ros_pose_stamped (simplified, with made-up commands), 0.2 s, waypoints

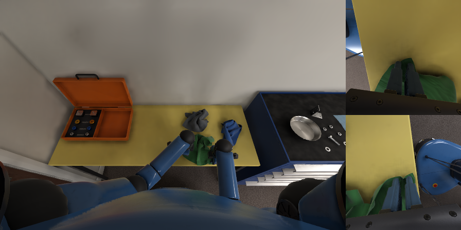R 337 -239 14, 0 0 -100, -100 0 0, 13. L 385 -71 14, 0 0 -100, 98 -18 0, 12. Base. Head 0 57. Camera 99 0 887, 54 0 -84, 0 -100 0
right_pose: {position: {x: 0.3370, y: -0.2392, z: 0.0138}, orientation: {x: 0.708, y: -0.706, z: 0.001, w: 0.001}}
right_gripper: {position: 0.0133}
left_pose: {position: {x: 0.3853, y: -0.0712, z: 0.0144}, orientation: {x: 0.768, y: 0.640, z: 0.000, w: 0.003}}
left_gripper: {position: 0.0119}
base: {forward: 0.0000, left: 0.0000, turn_left: 0.000}
head: {pan: 0.000, tilt: 1.001}

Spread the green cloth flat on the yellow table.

right_pose: {position: {x: 0.3369, y: -0.2395, z: 0.0125}, orientation: {x: 0.708, y: -0.706, z: -0.001, w: -0.002}}
right_gripper: {position: 0.0131}
left_pose: {position: {x: 0.3843, y: -0.0704, z: 0.0121}, orientation: {x: 0.768, y: 0.640, z: -0.003, w: 0.000}}
left_gripper: {position: 0.0118}
base: {forward: -0.0002, left: -0.0002, turn_left: 0.000}
